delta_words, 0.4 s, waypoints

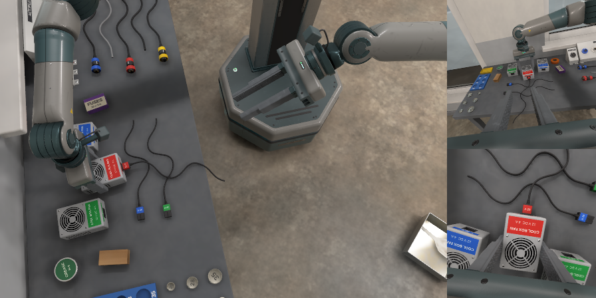R -334 934 270, 3 100 1, 34 0 -94, 74. L 43 713 365, -83 46 -30, -31 6 95, 41. Camera 956, 0 94 35, 100 0 0

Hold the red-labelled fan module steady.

R right 1 down 2 tipaway 0 open 16 L right 0
